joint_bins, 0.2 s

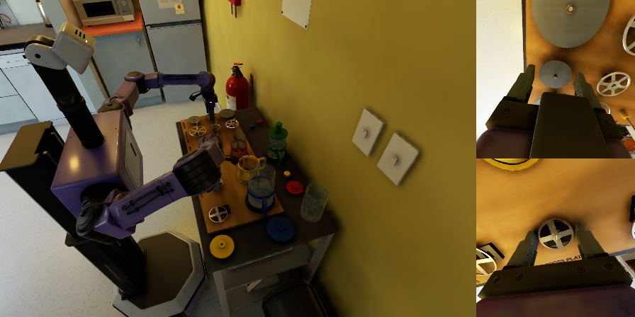R joints 120 10 55 107 96 67 71, 403 6 15, 0 0 -100, -14 -99 0, 67. L joints 88 80 89 93 -58 -105 46, 482 479 36, 0 0 -100, 0 -100 0, 71. Torso joints 667. Base. Camera 322 -675 818, 18 69 -70, 96 -29 -3

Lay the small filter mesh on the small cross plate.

129 129 129 128 129 130 127 182 128 128 127 128 128 129 128 155 128 128 128 128
